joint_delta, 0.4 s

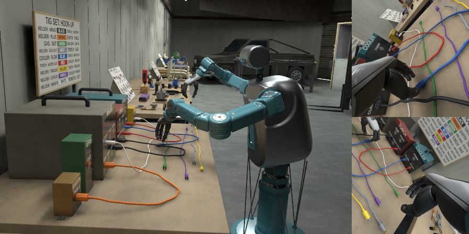R joints 118 72 -73 126 81 -86 36, 488 -295 1013, 4 -14 -99, 96 27 0, 30, tips 15 24 124, 23 69 125, 6 69 126. L joints 85 35 -67 91 71 -61 -10, 630 109 846, 17 5 -99, -52 85 -5, 30, tips 15 -24 124, 23 -69 125, 6 -69 126. Torso joints 172. Base. Camera 506 1811 1324, 3 -98 -21, -100 -4 3

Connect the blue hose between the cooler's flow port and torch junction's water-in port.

R500500500500500500500499t500499500i500500500m500500500 L468494493482506531448501t500500500i500499499m500500500 B500500500
